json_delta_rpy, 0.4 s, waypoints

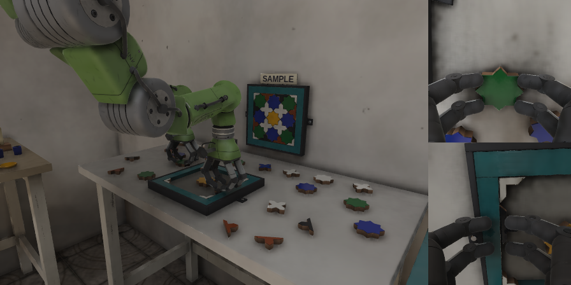R 474 -95 35, 0 0 -100, 0 100 0, 14, tips 18 -16 130, 18 14 130, -18 14 130, -18 -15 131. L 595 222 7, 0 -1 -100, -21 98 -1, 38, tips 18 27 130, 18 -27 130, -18 -27 130, -18 27 129. Base. Camera -76 -592 362, 70 67 -25, 69 -72 -1

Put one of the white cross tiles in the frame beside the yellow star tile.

{"right": {"position": {"x": 24.0, "y": -73.3, "z": 22.2}, "rotation": {"roll": 0.1, "pitch": 0.0, "yaw": -9.2}, "grip": 0.18, "thumb": {"thumb_x": 0.0, "thumb_y": -3.3, "thumb_z": 1.0}, "index": {"index_x": 0.0, "index_y": 5.4, "index_z": 0.0}, "middle": {"middle_x": 0.0, "middle_y": 4.0, "middle_z": 0.0}, "ring": {"ring_x": 0.0, "ring_y": -3.4, "ring_z": 0.0}}, "left": {"position": {"x": 0.0, "y": -0.2, "z": 5.0}, "rotation": {"roll": 0.0, "pitch": 0.1, "yaw": 0.0}, "grip": 0.18, "thumb": {"thumb_x": 0.0, "thumb_y": -3.4, "thumb_z": -0.5}, "index": {"index_x": 0.0, "index_y": 5.5, "index_z": -1.5}, "middle": {"middle_x": 0.0, "middle_y": 6.6, "middle_z": -1.9}, "ring": {"ring_x": 0.0, "ring_y": -5.5, "ring_z": -1.9}}}
